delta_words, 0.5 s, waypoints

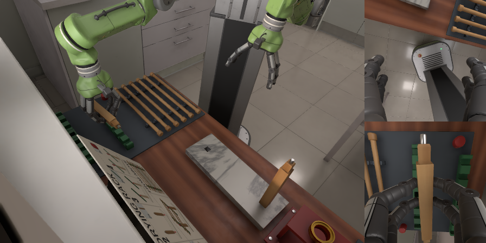R -209 537 536, 10 99 -5, -73 4 -69, 17, tips 19 -17 146, 18 16 146, -18 16 146, -18 -17 146. L 244 439 654, -14 99 -2, -79 -10 60, 126, tips 18 74 147, 18 -74 147, -18 -74 147, -18 74 147. Base. Camera 652, 4 72 69, 100 -5 0

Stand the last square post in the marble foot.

R right 87 up 80 near 68 tipnear 19 ccw 6 tipright 12 close 15t500526487i500465480m500464480r500535480 L right 0 tipaway 0 B500500500
